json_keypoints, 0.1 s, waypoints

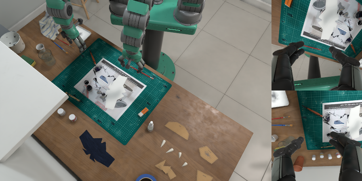R 484 -365 215, 0 0 -100, 45 89 0, 71, tips 0 -45 146, 12 44 147, -12 43 146. L 548 -56 188, -1 -7 -100, -13 -99 7, 68, tips 0 43 146, 12 -42 147, -12 -42 146. Camera 1071 79 1039, -42 -9 -90, -18 98 -1
{"right": {"points": [483.9, -365.0, 335.4, 463.8, -405.7, 215.4, 505.0, -324.9, 215.4], "thumb": [0.0, -44.6, 145.9], "index": [11.5, 43.6, 146.9], "middle": [-11.5, 42.9, 146.3]}, "left": {"points": [549.7, -47.5, 307.3, 542.8, -99.2, 190.6, 553.9, -12.4, 184.5], "thumb": [0.0, 42.8, 145.6], "index": [11.5, -41.8, 146.8], "middle": [-11.5, -42.2, 146.5]}}

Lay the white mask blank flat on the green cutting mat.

{"done": true}
